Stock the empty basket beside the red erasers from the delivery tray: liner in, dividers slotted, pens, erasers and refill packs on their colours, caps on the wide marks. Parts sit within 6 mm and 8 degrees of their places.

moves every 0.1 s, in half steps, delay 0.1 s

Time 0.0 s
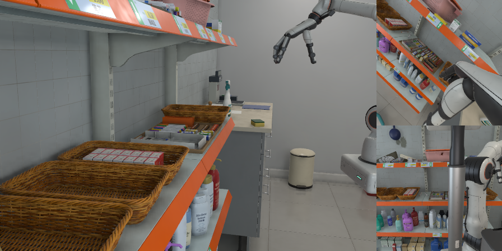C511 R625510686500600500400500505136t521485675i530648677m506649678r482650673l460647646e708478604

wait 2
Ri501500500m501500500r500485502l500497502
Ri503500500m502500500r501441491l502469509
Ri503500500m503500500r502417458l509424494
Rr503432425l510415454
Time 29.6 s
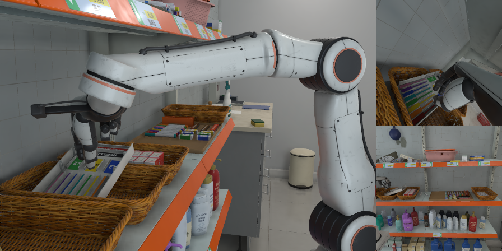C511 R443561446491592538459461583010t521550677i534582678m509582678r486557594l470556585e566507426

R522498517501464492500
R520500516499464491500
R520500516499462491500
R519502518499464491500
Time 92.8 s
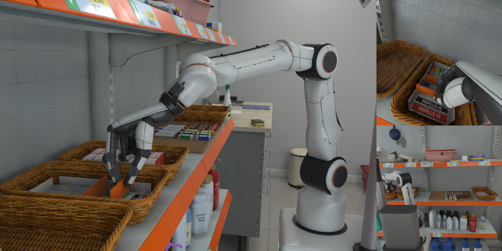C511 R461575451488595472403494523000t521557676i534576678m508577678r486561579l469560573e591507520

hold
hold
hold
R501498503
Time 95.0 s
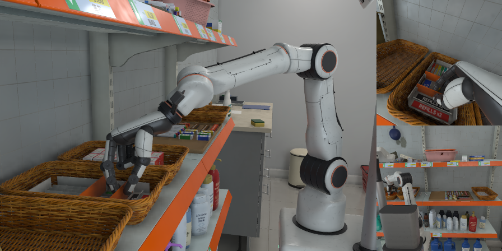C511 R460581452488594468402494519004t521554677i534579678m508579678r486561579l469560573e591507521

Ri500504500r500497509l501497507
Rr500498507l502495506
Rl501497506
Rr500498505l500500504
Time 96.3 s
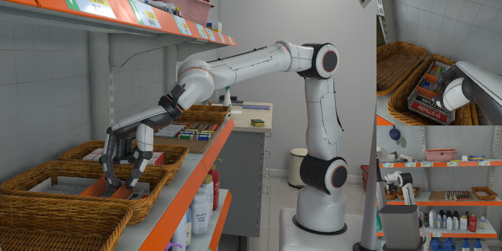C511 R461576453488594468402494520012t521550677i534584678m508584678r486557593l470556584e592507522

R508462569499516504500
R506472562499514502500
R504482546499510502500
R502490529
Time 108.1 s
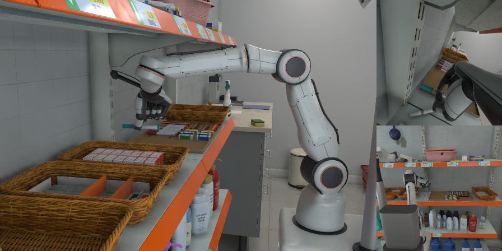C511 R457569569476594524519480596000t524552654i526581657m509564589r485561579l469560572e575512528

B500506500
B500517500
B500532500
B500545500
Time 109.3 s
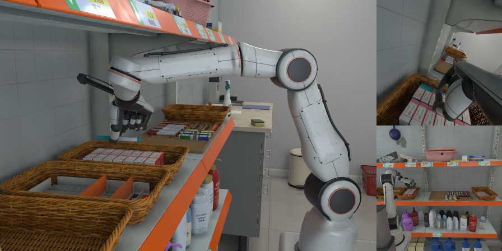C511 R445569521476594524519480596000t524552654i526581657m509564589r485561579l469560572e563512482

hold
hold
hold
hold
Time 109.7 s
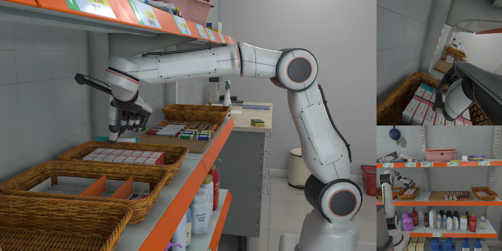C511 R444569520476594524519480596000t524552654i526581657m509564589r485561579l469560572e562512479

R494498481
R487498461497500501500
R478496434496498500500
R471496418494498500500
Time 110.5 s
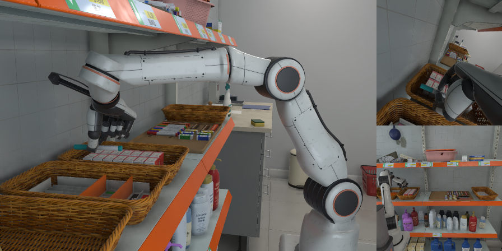C511 R435569493475595519518485597000t524552654i526581657m509564589r485561579l469560572e552517472

R468522404493498502500
R470530410493498502500
R473538419493498502500
R477542430492498503500
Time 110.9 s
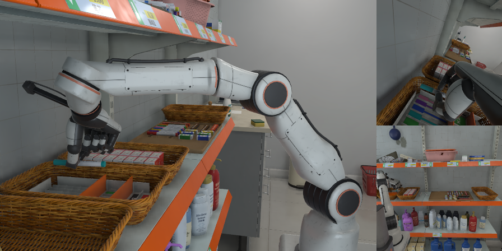C511 R428575472475596515517489598000t524552654i526581657m509564589r485561579l469560572e542525464

R486536448494500504500
R492524465
R496514482
R499508491
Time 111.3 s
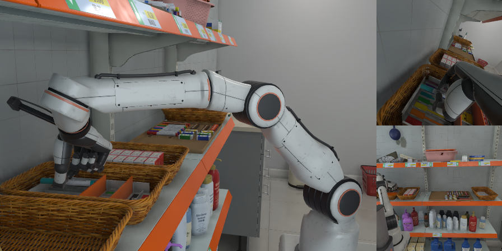C511 R424583461473595513518492598000t524552654i526581657m509564589r485561579l469560572e537531458

R501502496497500501500
R503500499497500501500t502504499
R502498501
hold
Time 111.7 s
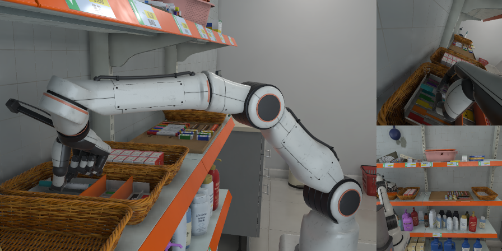C511 R424584460473595512518493598000t525552655i526581657m509564589r485561579l469560572e537531458

hold
R502500501504498501500
R500502500508498501500
R501506498508498501500
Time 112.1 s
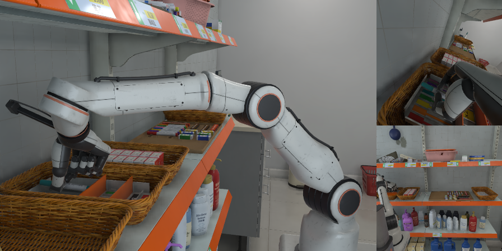C511 R424584460472595513517491598000t526551655i526581657m509564589r485561579l469560572e537531458

R501512498508498501500
R502514501t500505497i500496498
R504514501
R503506503
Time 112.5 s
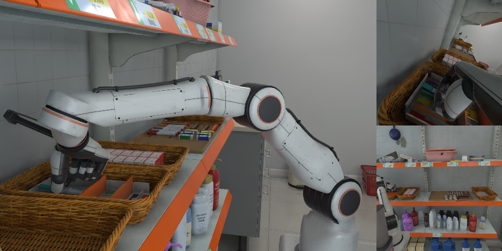C511 R424587460472594518516487598000t526551655i526581657m509564589r485561579l469560572e537532456

Rt500504498i501497499
Rt500501500i500499500
Rt500499500i500501500
R504498501502500501500t500498500
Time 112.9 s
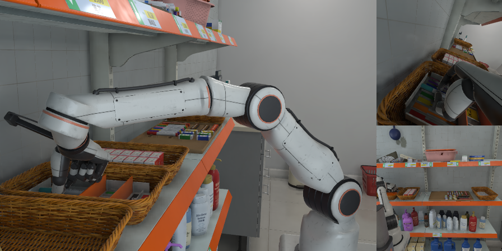C511 R424587460472594517516487598000t525552655i526581657m509564589r485561579l469560572e537532456

Rt500497500i500502499
Ri499503500
hold
Ri500501500
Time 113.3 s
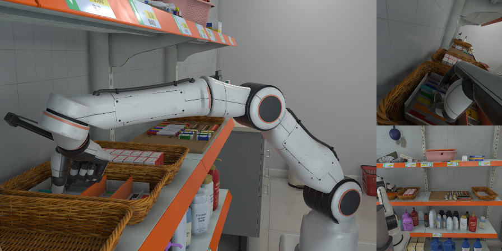C511 R424587460472594518516486598003t525549655i525584657m509564589r485561579l469560572e537532456

hold
Rr501500500l499500500
hold
hold
hold
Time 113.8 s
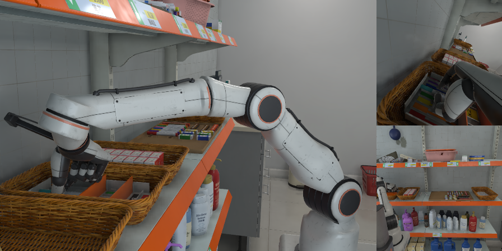C511 R424587460472594518516486598004t525548655i525584657m509564589r486561579l467559572e537532456

R503476508r499500500l501500500
R506456517
R517442547500500500500m500499506r499500504l501500503
R523446575501500498500t499501500m500498510r500498505l502497506
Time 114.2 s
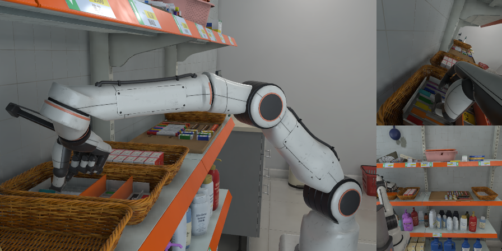C511 R424582462472594518516486598004t525548655i525584657m509564590r486561579l468559572e538531457

R528448596501500498500m500498511r500497510l502497509
R531456599503500499500m500498506l501499504
R532466602503502499500m500499504r500501505l500500502
R533474606m500500503r500500503l500500502
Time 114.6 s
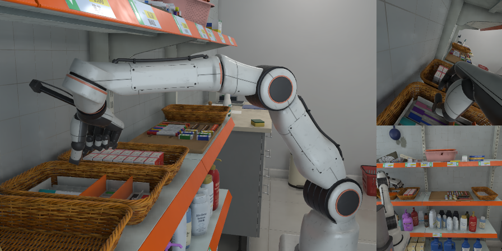C511 R430572482472594519515485598002t525549655i525584657m509560601r486558590l469557580e546522466

R532484608503502499500r500500503
R534488609503502499500m500501502l501500502
R534494609m500501502r500499502l501500502
R533496606503502499500
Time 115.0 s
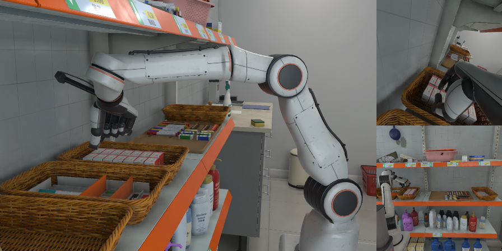C511 R436569506473594519516484597002t524549655i525584657m509561604r486558593l469557582e555515474

R534500609503504499500l500499502
R532502608
R533502606
R534504609503502499500
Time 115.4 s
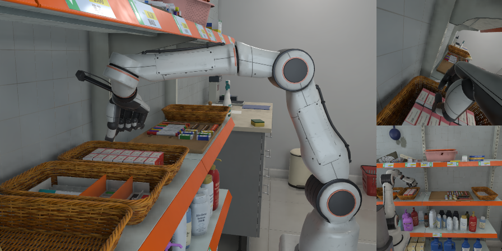C511 R442569529474595520517484597002t524549655i525584657m509561605r486557594l469556584e561512481

R532506608501504498500l501500500
R531508610
R531508606501502498500
R533508606501502498500
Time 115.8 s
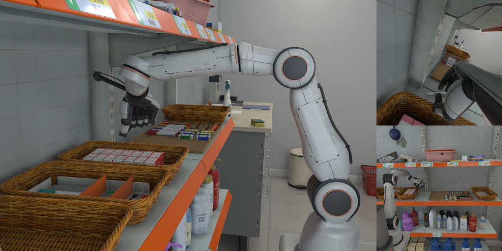C511 R449571553476595520518484597002t524549655i525584657m509561605r486557594l470556584e565511486

R532508608501502498500
R531510606501502498500
R531512606503502499500
R532514608
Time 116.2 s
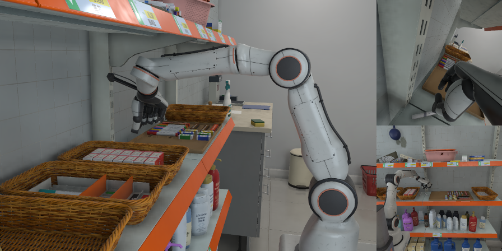C511 R455574576478596519519485597002t524549655i525584657m509561605r486557594l470556584e565511492

R531514606503502499500
R532514608
R529518605504502501500
R529518605
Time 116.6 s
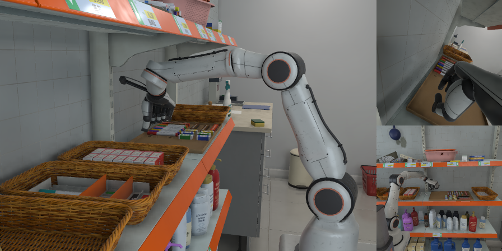C511 R461577599479596519519485597002t524549655i525584657m509561605r486557594l470556584e563513500

R529520605504502501500
R529520605506502502500
R528522600507500503500
R527520592509500505500
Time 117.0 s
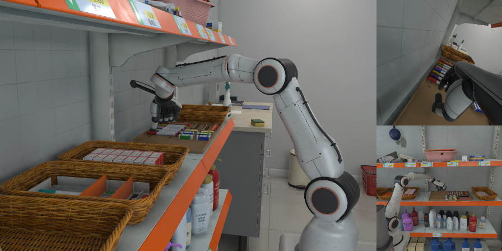C511 R467582622479595521520483597002t524549655i525584657m509561605r486557594l470556584e560518509

R520516572
R514512552507500505500
R508506531
R506502517
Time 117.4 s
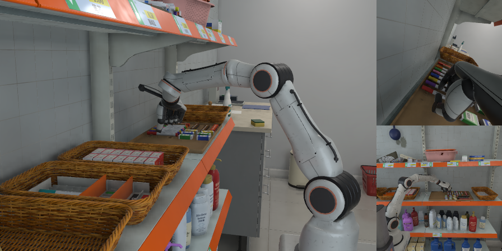C511 R471586637476594524520481596002t524549655i525584657m509561605r486557594l470556584e559521516

hold
R500500500
hold
hold
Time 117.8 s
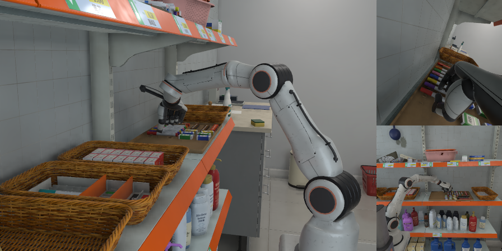C511 R471586639475594525520480596002t524549655i525584657m509561605r486557594l470556584e559522517

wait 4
R501496496
hold
hold
hold
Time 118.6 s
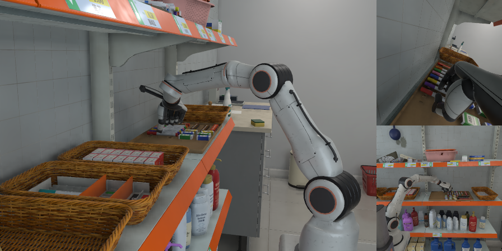C511 R471586638475594525520480596002t524549655i525584657m509561605r486557594l470556584e559522517

R503500499
R505504498
R505508498
R504508500
R504508501502502501500
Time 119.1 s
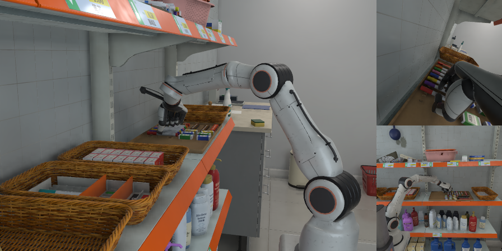C511 R472588638475594525520480596002t524549655i525584657m509561605r486557594l470556584e559522517

R503508499
R501510496500500500500
R501510496
R503508499
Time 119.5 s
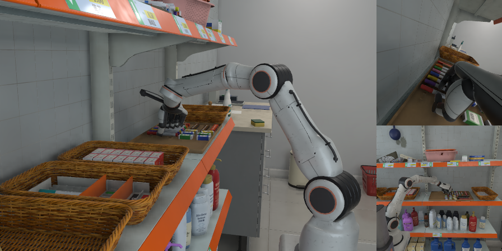C511 R472590638475594525521479596002t524549655i525584657m509561605r486557594l470556584e559522517

R503504499
hold
hold
Rt500502500i500498500
Rt500505500i501495500
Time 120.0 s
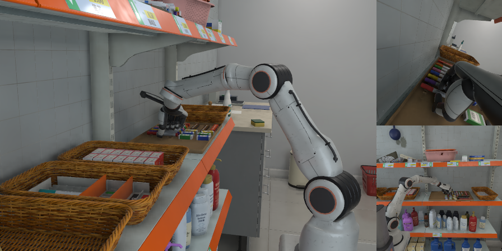C511 R472591638475594525521480596002t524549655i525584657m509561605r486557594l470556584e558522518

hold
Rt500504500i501495500
Rt500500499i500498499
Rt500503497i500496497m500501497r500500497l500500498
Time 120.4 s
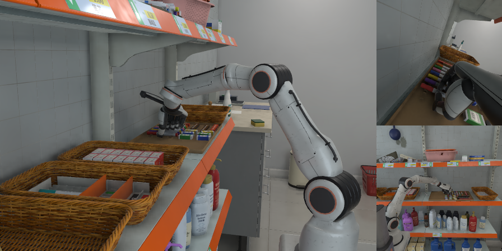C511 R472591639475594525521480596000t524552656i526581658m509561605r486557594l470556584e558522518

Rm500499495r500500496l501500496
Rt501505498i501495498m500500495r500500496l501501496
Ri501495498m500500495r500500496l501501496
Rm500500495r500500496l501501497
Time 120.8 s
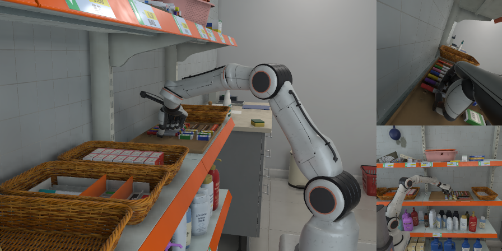C511 R472591639475594525521480596000t524552655i526581657m509561600r486557590l470556580e558522518

Rm500500496r500501496l501501497
R501496498m500500496r500501496l500501497
R501480496m500500496r500501496l500501497
R500462487m500500496r500501496l500501497
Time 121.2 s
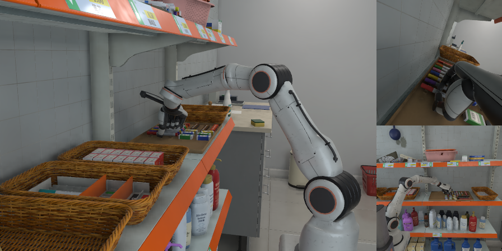C511 R472591639476594525521480596000t524552655i526581657m509562594r486558585l470558576e558522518

R494456459498498499500
R485464426494498498500m500502498r499501497l500501498
R480470405493498497500
R477472397493496497500m500502498r499502498
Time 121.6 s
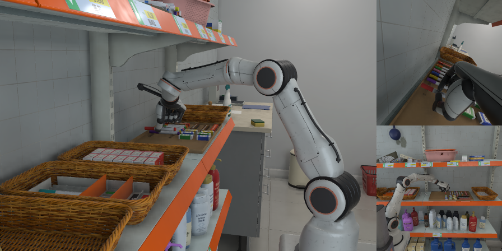C511 R469583628476594523520481596000t524552655i526581657m509563590r486559581l469559573e560519513

R476476393493496497500
R477478391493496497500
R477480391492496499500
R477480391494496500500
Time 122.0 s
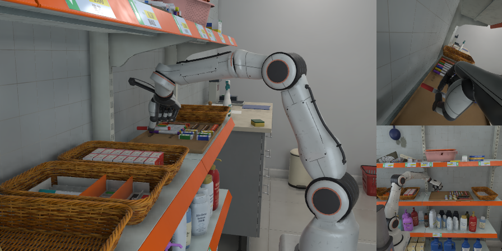C511 R464578605476595519517485597000t525552655i526580657m509564589r485560580l469559573e564514503

R477480391
R479482392496496499500
R476484393497496501500
R474484392497496501500
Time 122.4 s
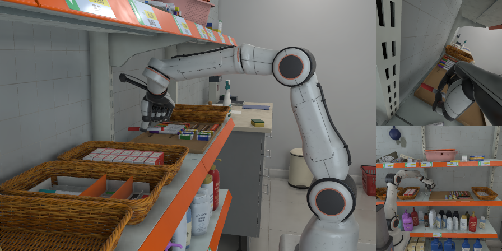C511 R459574581476596517515486598000t525552655i526580657m509564589r485560580l469559573e568510494

R473486391497496501500
R470486393499496502500
R468488392
R466490391499498502500
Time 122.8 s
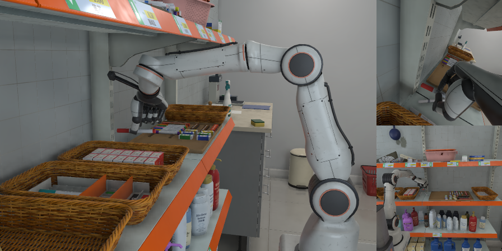C511 R453571558474595517513486598000t525552655i526580657m509564589r485560580l469559573e571509488

R466494393499498502500
R467496396499498502500
R465496395499498504500
R464498392497500503500
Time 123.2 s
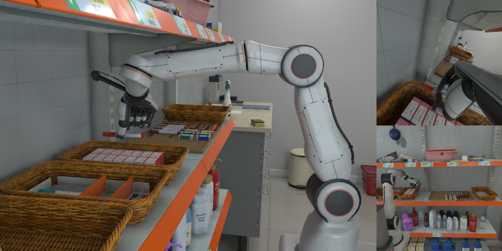C511 R445570535472594518512485598000t525552655i526580657m509564589r485560580l469559573e568509484

R463500394495500502500
R463500394495502502500
R464498397493502502500
R466500393489500500500
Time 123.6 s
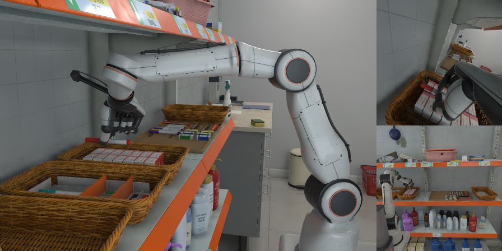C511 R437570512471594517514487598000t525552655i526580657m509564589r485560580l469559573e561512478

R467500396487500501500
R468502398484502503500
R470506399480502503500
R472512400473500503500
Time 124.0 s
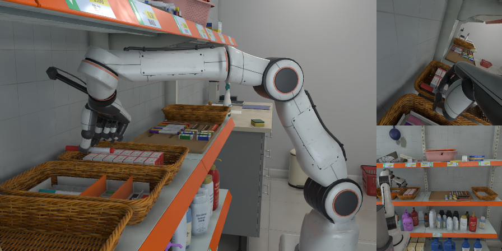C511 R430570488470595509516496599000t525552655i526580657m509564589r485560580l469559573e551517472

R473514400468498505500
R475516401465498508500
R480518407462500509500
R483520410459500508500
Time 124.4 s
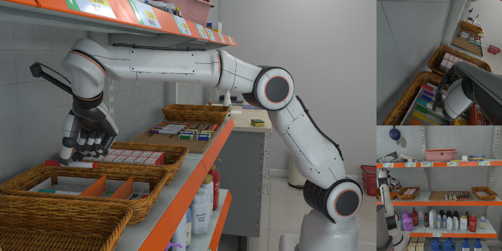C511 R424574465467593487516519597000t525552655i526580657m509564589r485560580l469559573e545522468

R486518418461498507500
R490516424464498506500
R495512440468498505500
R497510458477498504500
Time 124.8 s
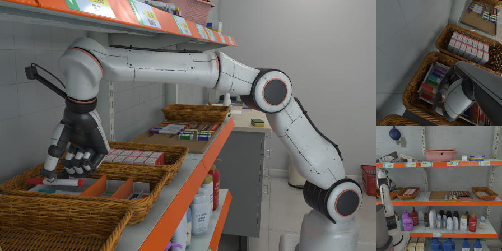C511 R421578446464586464516544589000t525552655i526580657m509564589r485560580l469559573e543523466

R500504477484500503500
R500502487490500503500
R501498496
hold
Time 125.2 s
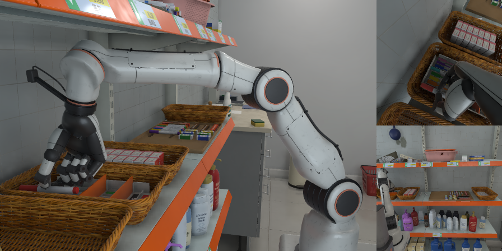C511 R421579440462581456514552584000t525552655i526580657m509564589r485560580l469559573e544523467

R503498503498500499500
hold
hold
R502498501
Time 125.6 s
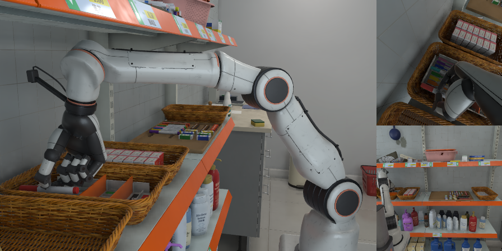C511 R421579440462581455515553583000t525552655i526580657m509564589r485560580l469559573e544523467

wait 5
R505498504
hold
hold
hold
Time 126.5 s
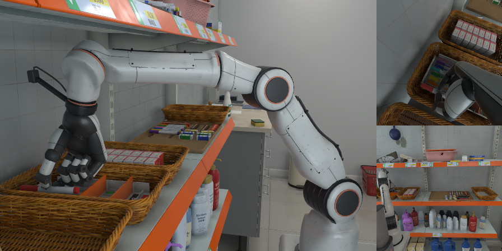C511 R421579440462581455515553583000t525552655i526580657m509564589r485560580l469559573e545522467

R503506503
R505516504501500503500
R503516503
R503512503
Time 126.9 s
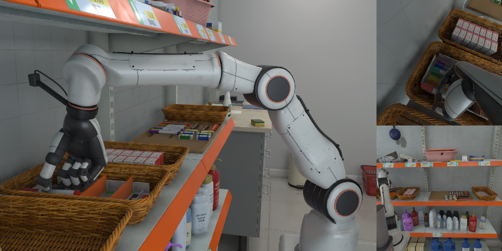C511 R421582441462581455514553584000t525552655i526580657m509564589r485560580l469559573e545522467

R503506503
Rt500504498i500497498r500501499
Rt500501499i500499499
Rt500499500i500501500r500499500
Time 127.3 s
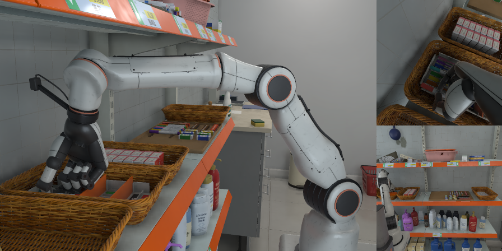C511 R421584441461581456514553584000t524552655i526581657m509564589r486560580l469559572e546521467

Rt500498500i500501500r500499500
Rt500498500i500502500
Rt500497500i500503500
Rt500498500m500498507r500500505l501498505
